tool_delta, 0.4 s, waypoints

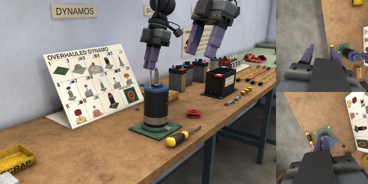R 38 182 874, -21 96 -17, -62 0 79, 8. L 155 101 655, -30 94 -18, -50 0 86, 56. Base. Camera 427, 0 30 95, 100 1 0

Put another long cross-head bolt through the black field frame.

R493500523500500500492 L500500500500500500500 B500500500
